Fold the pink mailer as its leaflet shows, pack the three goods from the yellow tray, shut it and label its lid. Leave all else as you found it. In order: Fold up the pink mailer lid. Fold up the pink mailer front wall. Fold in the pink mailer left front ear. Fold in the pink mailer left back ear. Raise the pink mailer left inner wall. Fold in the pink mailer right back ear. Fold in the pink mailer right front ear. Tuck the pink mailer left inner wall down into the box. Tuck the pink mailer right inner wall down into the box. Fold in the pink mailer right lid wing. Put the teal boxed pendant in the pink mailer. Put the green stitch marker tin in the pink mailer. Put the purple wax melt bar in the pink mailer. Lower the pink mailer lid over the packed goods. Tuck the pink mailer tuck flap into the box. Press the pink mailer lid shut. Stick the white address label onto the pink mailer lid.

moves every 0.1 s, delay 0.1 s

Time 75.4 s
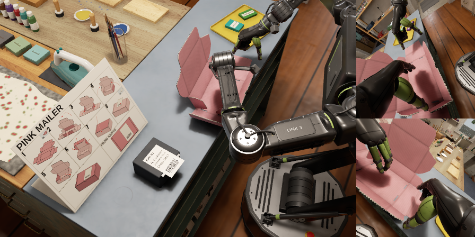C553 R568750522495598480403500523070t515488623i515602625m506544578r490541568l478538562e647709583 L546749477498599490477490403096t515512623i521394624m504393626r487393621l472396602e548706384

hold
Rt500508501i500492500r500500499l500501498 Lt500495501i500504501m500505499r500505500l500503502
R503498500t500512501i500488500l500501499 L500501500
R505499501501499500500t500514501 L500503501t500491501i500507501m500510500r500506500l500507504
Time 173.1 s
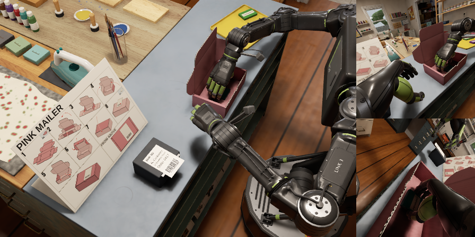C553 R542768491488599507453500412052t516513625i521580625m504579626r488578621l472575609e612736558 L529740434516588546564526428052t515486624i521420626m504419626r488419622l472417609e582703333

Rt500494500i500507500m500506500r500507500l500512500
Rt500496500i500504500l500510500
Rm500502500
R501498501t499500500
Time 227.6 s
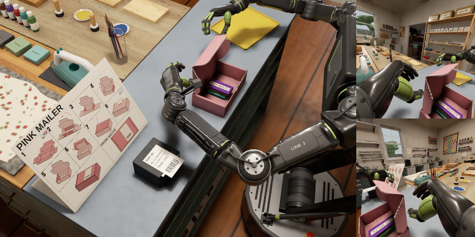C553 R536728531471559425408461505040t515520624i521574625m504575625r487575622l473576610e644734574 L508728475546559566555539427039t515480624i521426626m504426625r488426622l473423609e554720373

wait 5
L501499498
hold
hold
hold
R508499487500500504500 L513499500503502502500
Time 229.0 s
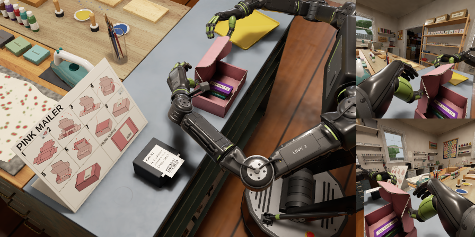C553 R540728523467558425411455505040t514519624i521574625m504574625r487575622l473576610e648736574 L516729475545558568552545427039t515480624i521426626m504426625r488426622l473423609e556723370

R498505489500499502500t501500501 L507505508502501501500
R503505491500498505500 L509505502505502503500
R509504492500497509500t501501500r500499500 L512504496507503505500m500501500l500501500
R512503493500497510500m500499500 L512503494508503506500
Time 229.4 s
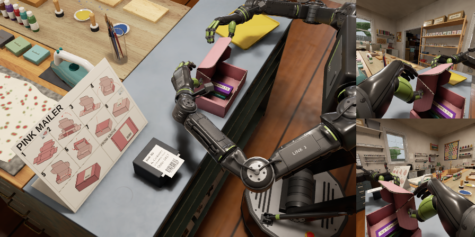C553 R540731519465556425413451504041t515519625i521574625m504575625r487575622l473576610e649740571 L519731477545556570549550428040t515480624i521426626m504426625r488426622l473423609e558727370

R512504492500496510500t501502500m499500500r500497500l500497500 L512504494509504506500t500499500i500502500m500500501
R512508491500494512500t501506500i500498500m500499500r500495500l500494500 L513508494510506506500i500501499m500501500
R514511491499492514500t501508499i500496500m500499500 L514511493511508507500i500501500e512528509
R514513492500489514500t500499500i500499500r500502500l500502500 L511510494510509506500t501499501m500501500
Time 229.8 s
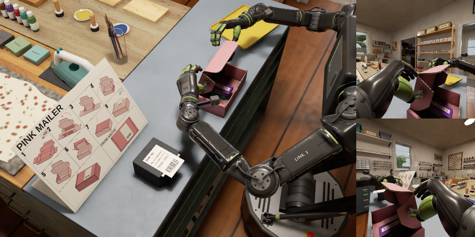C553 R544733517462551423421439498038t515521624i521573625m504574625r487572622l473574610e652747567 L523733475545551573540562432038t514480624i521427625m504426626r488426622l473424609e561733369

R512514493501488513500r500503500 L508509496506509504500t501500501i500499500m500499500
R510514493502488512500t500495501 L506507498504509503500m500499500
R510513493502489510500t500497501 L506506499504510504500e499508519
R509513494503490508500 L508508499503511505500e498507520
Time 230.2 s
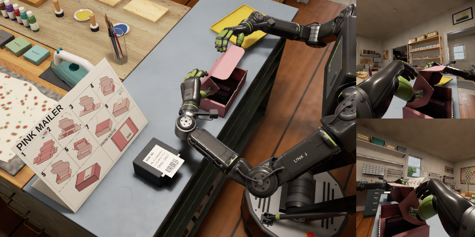C553 R549738514465545418436425486038t515521624i521575626m504573625r487573622l473575610e652758556 L527737473552546572526571435040t516481625i521426625m504426625r488426622l473424609e563740374

R508513495503490506500t500502500i500498500r500496500l500496500 L510510498502512506500t499499499l500499500
R507512496502490505500t500501499i500496499r500500499l500500499 L509510498501513506500t499499499
R506510497502490505500r500501500 L507510499500513506500t499500499i500499500m500499500r500499500
R504507498501493503500t500501499i500495499l500502500 L506510499500511506500
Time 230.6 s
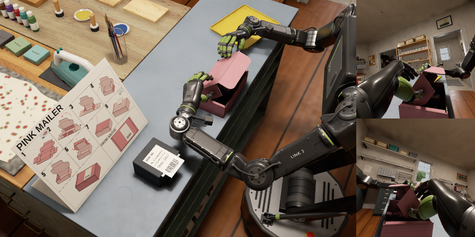C553 R553744512474545414448419473039t515520624i521576625m504573625r487571621l473574609e648760552 L531742472561549562506575435040t515481624i521426625m504426625r488426622l473423609e561741384

R502504499501496501500t500504500i500498500r500497500l500496500 L506510499500509505500
Rt501509499i500497500m500498500l500496500 L505506499499507504500
Ri500496500 L503503499499504502500
R501499499l500499500 L502501499i500501500
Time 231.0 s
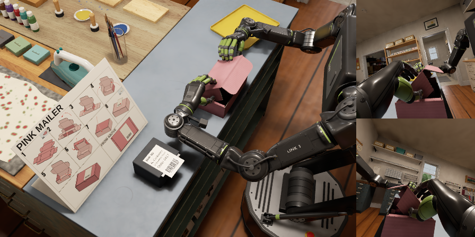C553 R554746512478545414451418470037t515522624i521575625m504573625r487570621l473572609e647760552 L533746471565553555494575434041t515481624i521424625m504425625r488425622l473423609e559740388

Rt500503500i500495500r500498500l500498500
Rt499501500i500497499 Lt500501501
Rm500499500r500498500l500498500
Rt500503500
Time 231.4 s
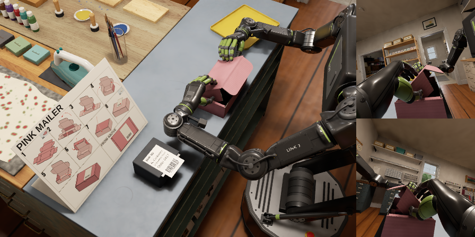C553 R554746512478545414451418470033t515525624i521573626m504571625r487568621l473570609e647760552 L533747471565553554493575434041t515481624i521424625m504425625r488425622l473423609e559740388

Rt500502500i500498500r500499500 Lt501500500i500502500
Rt500501500
Ri500499500
R501499500t499500500 L497496496t501505500i500497500m500495500r500495500l500495500
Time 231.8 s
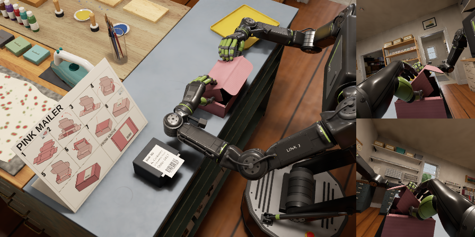C553 R554746512478545414451418470032t515524624i521573625m504570625r487567621l473569609e647760552 L533747471565553554493575434042t515482625i521424625m504425625r488425622l473423609e559740388

R501499502 L489489490i500496500
R501499503 L485485485
Rm500501500 L487487482t500501500
L494490485498497501500t499500500
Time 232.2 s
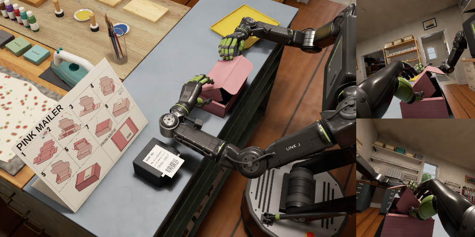C553 R554746513478545414451418470033t515524624i521574625m504570625r487567621l473569609e647760552 L529743467565553554493575434050t516486625i521421625m504421625r488420622l473418609e557737389

L501492491493492501500
Rt500499500 L506493495489488501500e508497465
L507493497488486501500
L506493498488486501500
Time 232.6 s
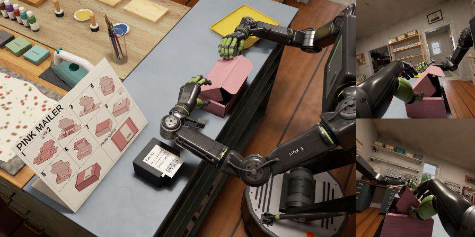C553 R554746513478545414451418470034t515524624i521574625m504571625r487567621l473569609e647760552 L528740463557561555501566425051t515486625i521421625m504420625r488420622l473418609e560735375

Ri500499500 L506494498488486500500
L506494498488486501500
L506494498488486501500
L506493498488486501500
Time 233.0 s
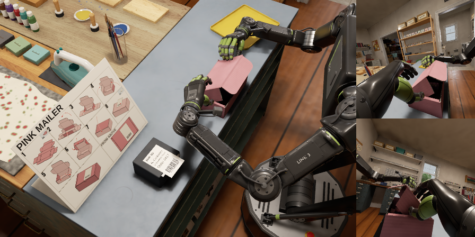C553 R554746513478545414451418470034t515523624i521574625m504571625r487567621l473569609e647760552 L529738462544572554518552416051t515486625i521421625m504420625r488420622l473418609e563730363

L506493498488486501500
L506493498488487501500
L506493498488487501500
L505494498488486501500
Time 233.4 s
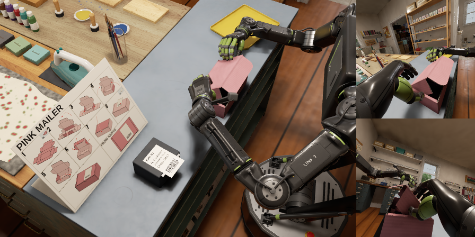C553 R554746513478545414451418470034t515523624i521574625m504571625r487567621l473569609e647760552 L531736461532582547535536413051t515486625i521421625m504420625r488420622l473418609e564721355

L506494498488486501500
L506494499488486501500
L506494500488486500500
L506494499488486500500
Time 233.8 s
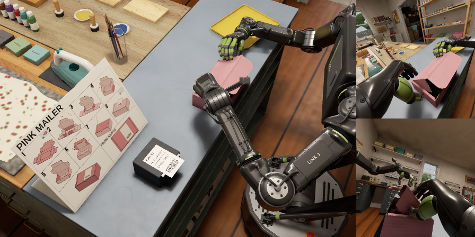C553 R554746513478545414451418470034t515523624i521574625m504571625r487567621l473569609e647760552 L533734460521590537553521418051t515486625i521421625m504420625r488420622l473418609e562713353

L506494499488487501500
L505494499487487501500
L505494500487486501500
L505494500488486501500
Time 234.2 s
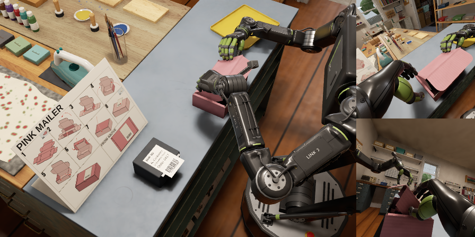C553 R554746513478545414451418470035t515523624i521574625m504571625r487567621l473569609e647760552 L534732459513596523569508428051t515486625i521421625m504420625r488420622l473418609e558707358

L505494499488486501500e487483520
L505495499488487501500
L505495499489488501500
L504496500491491501500
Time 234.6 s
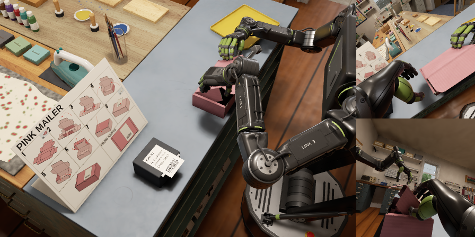C553 R554746513478545414451418470035t515523624i521574625m504571625r487567621l473569609e647760552 L535730459509599510581499441051t515486625i521421625m504420625r488420622l473418609e554702364

L503497500495495500500
L502499499497498500500
hold
L501499499
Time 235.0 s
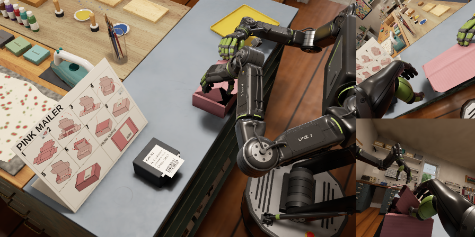C553 R554746513478545414451418470035t515523624i521574625m504571625r487567621l473569609e647760552 L536729459507600502586495450051t515486625i521421625m504420625r488420622l473418609e551699369

hold
hold
L508500513500500499500
L514502527
L517502534
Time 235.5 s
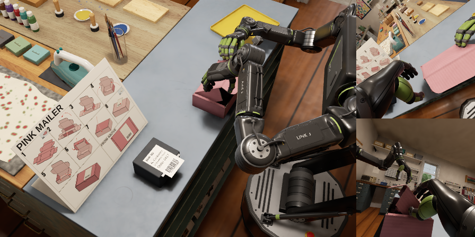C553 R554746512478546414451418470035t515523624i521574625m504571625r487567621l473569609e647760552 L538730462508600502586494450051t515486625i521421625m504420625r488420622l473418609e551699372

L517502534499500499500
L517502532499501499500
R500499499 L517502531e494495535
R496499502 L516502529
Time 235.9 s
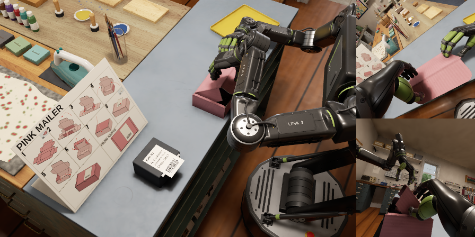C553 R554746513478545414451418470035t515523624i521574625m504571625r487567621l473569609e646760552 L547731479509600500586492449051t515486625i521421625m504420625r488420622l473418609e546698392

R492498505 L514502525500500499500
R490498507 L509501516
R490498507t500498500i500498500m500501500r500506500l500506500 L505500508
R491498506i500498500 L503499502
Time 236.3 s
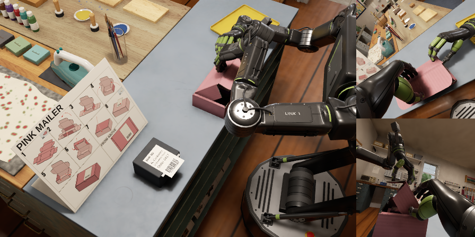C553 R550746516478545414451418470034t515523624i521573625m504571625r487568621l473570609e642759553 L551732487510599500586491449051t515486625i521421625m504420625r488420622l473418609e546697401

R493498504
R497498502 Lm500501500
hold
hold
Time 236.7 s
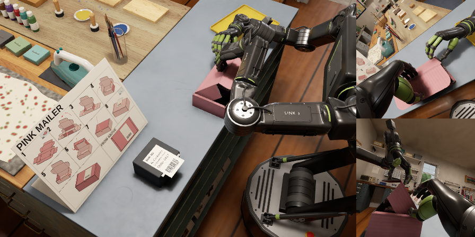C553 R548746518478545414451418470036t515521624i521572625m504572625r487573621l473575609e640758553 L551732487510599500586491449051t515486625i521421625m504420625r488420622l473418609e546697401

R500498501504501498500t500492500i500508500m500508500r500509500l500508500
R498497503508503496500t500480500i500520500m500520500r500516501l500515500
R498497503510503495500t500471500i500531499m500531500r500528501l500523496 Lm500502500
R499498502509503495500t500476499i500525499m500526500l500518494
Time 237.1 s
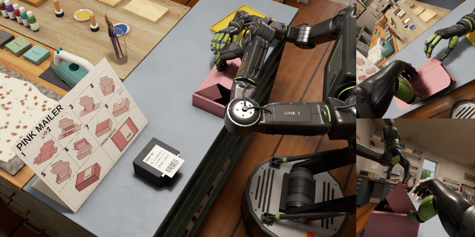C553 R547745519478554419446424464073t515503625i521592626m504591626r487589623l473591609e640756557 L551732487510599500586491449051t515486625i521421625m504420626r488420622l473418609e546697401

R498499502509503495500t500484498i500514498r500514499l500512495
R497501502509503494500r500508499l499507496 Lm500502499
R497502501509503494500
R496502501509503495500
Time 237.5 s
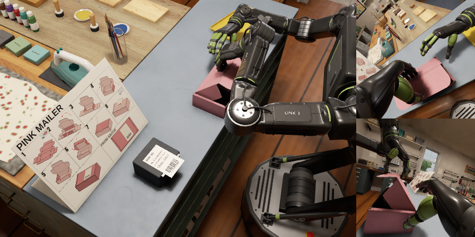C553 R546747521480566428438435457096t515488623i521605624m504606625r487606622l473601604e640751561 L551732487510599500586491449050t515486625i521421625m504421625r488420622l473418609e546697401

R496503500510503495500 Lm500501500
R495504500510503494500
R494504499509503495500
R494504499509503495500
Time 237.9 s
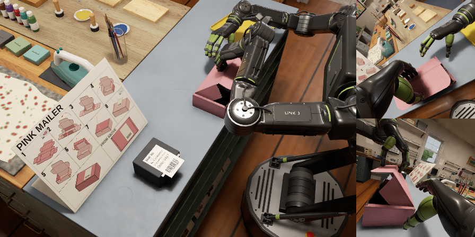C553 R543749521483576437431445452096t515488623i521606624m504606625r487607622l473601604e639748564 L551732487510599500586491449050t515486625i521421625m504421625r488420622l473418609e546697401

R494505499509503495500
R494505499509503495500
R494505498510503495500
R494505497510503495500
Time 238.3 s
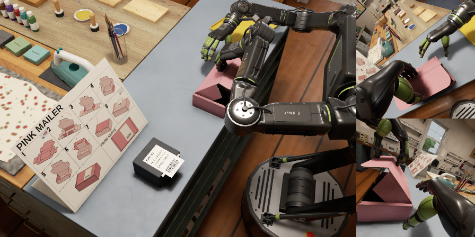C553 R541752522487585449425458449096t515488623i521606624m504606625r487607622l473601604e636744566 L551732487510599500586491449050t515486625i521421625m504421625r488420622l473418609e546697401

R495506496509503494500
R495505496509503494500
R495505495510503495500 Lm500500501
R496505493510503495500
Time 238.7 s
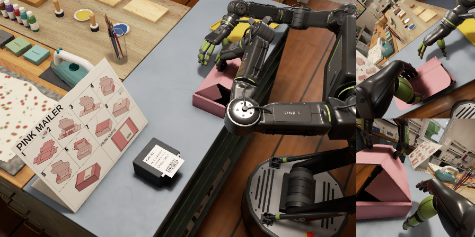C553 R538756521494593464419474447096t515488623i521606624m504606625r487607622l473601604e630740567 L551732487510599500586491449050t515486625i521421625m504421625r488420622l473418609e546697401

R498505492509503495500
R499506492509502495500
R500506490508502495500 Lm500501500
R500504490507502496500e489494498
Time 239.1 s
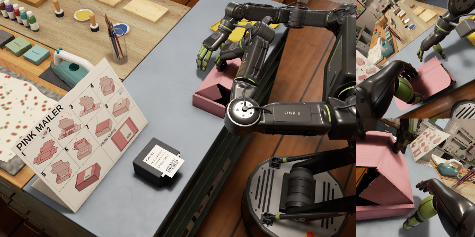C553 R537759518501597476416488448096t515488623i521606624m504606625r487607622l473601604e625738565 L551732487510599500586491449051t515486625i521421625m504420626r488420622l473418609e546697401

R501502493505501498500
R501500496503501499500 Lm500501499
R501500497
R500499498501500500500
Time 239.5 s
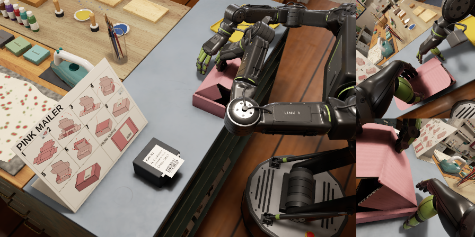C553 R537760516503598481414493449096t515488623i521606624m504606625r487607622l473601604e623737565 L551732487510599500586491449051t515486625i521421625m504421625r488420622l473418609e546697401

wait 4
Lm500501500
hold
R501499498
hold
hold
hold
R503499497 L499499499499500498500
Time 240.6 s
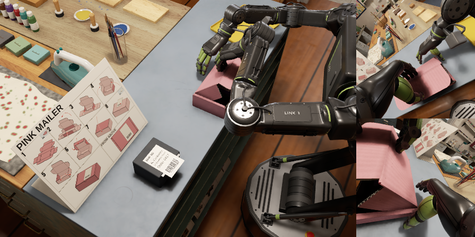C553 R537760516503598482415493449096t515488623i521606624m504606625r487607622l473601604e623737565 L551732487510599500586491449051t515486625i521421625m504420625r488420622l473418609e546697401

R506498495500499500500 L497499500498499496500
R508498494 L497499501497499495500
R507499494500499500500 L498499500497499496500
L500502499501499502500
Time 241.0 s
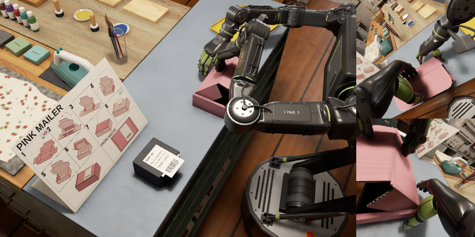C553 R540760514503598482415493447096t515488623i521606624m504606625r487607622l473601604e624737566 L550732488517599496585484451050t515486625i521421625m504421625r488420622l473418609e546697403

R502499498 L501505498505500509500m500499500
L502507498506500510500
L500508499506500509500
L498509500504500507500
